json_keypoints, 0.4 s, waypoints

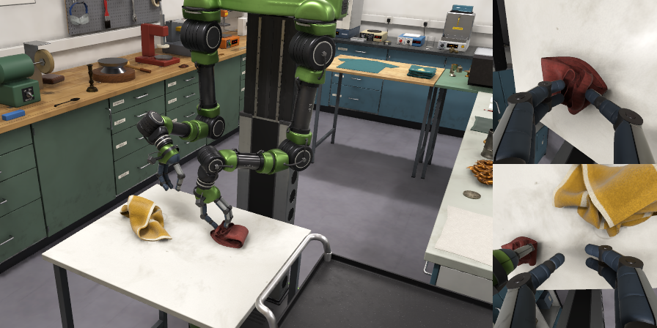R 388 -141 266, 9 21 -97, -17 -96 -22, 30, tips 0 -24 145, 12 23 146, -12 23 146. L 395 63 182, -6 45 -89, 11 -88 -46, 31, tips 0 24 146, 12 -23 147, -12 -23 147. Base. Camera 1624 777 1045, -81 -41 -41, -47 88 4
{"right": {"points": [377.5, -165.9, 383.0, 392.1, -116.9, 271.5, 383.6, -165.2, 260.5], "thumb": [0.0, -24.0, 145.2], "index": [11.5, 23.3, 146.1], "middle": [-11.5, 23.4, 146.4]}, "left": {"points": [402.2, 8.7, 288.9, 398.1, 40.8, 170.6, 392.5, 85.4, 193.7], "thumb": [0.0, 24.3, 145.6], "index": [11.5, -23.2, 146.7], "middle": [-11.5, -23.4, 146.8]}, "base": [0.0, 0.0, 0.000]}

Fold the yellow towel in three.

{"right": {"points": [376.8, -165.5, 382.5, 391.7, -116.5, 271.1, 383.4, -164.9, 260.1], "thumb": [0.0, -24.1, 145.2], "index": [11.5, 24.0, 146.1], "middle": [-11.5, 24.4, 146.5]}, "left": {"points": [402.6, 14.3, 321.7, 402.0, 19.4, 199.1, 395.8, 68.3, 211.7], "thumb": [0.0, 24.5, 145.6], "index": [11.5, -23.2, 146.8], "middle": [-11.5, -23.3, 146.9]}, "base": [0.1, 0.5, 0.000]}
